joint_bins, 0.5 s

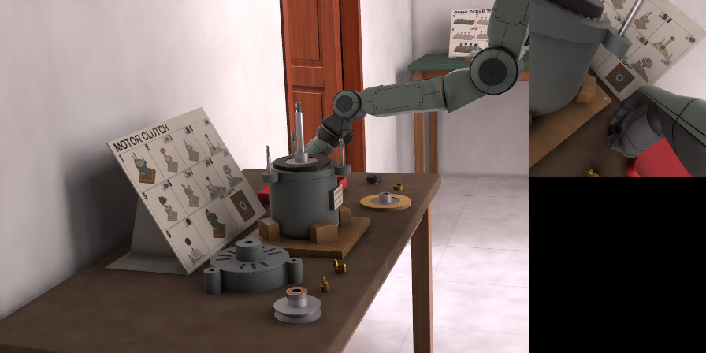R joints -13 8 75 17 -49 -28, 585 183 25, -1 0 -100, 83 56 -1, 17, tips 19 37 148, 31 73 150, 7 73 150, -14 52 67. Torso joints 758. Camera -480 1599 539, 62 -75 -24, -78 -63 -7

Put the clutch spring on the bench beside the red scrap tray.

128 128 127 128 129 128 48 128 116 131 129 136 130 128 135 130 128 128 128 128
